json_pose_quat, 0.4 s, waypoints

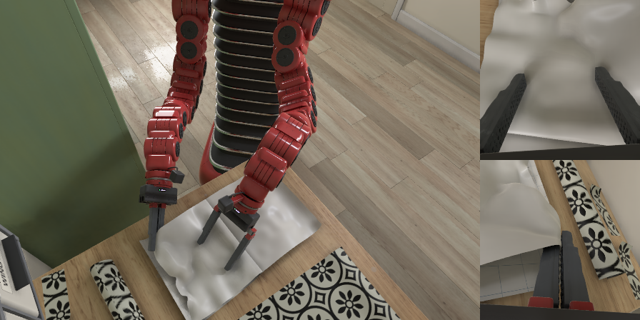R 795 -96 836, 93 16 -34, 34 -76 56, 2. L 775 42 816, 59 -37 -72, -53 -85 0, 80. Camera 1039 149 1595, -56 -11 -82, -19 98 0
{"right": {"position": [0.795, -0.096, 0.836], "rotation": [0.131, 0.753, 0.322, 0.559], "gripper": 0.002}, "left": {"position": [0.775, 0.042, 0.816], "rotation": [0.104, 0.891, -0.255, 0.361], "gripper": 0.080}}

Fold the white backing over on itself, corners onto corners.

{"right": {"position": [0.796, -0.097, 0.836], "rotation": [0.134, 0.749, 0.330, 0.559], "gripper": 0.009}, "left": {"position": [0.775, 0.043, 0.811], "rotation": [0.105, 0.892, -0.259, 0.356]}}
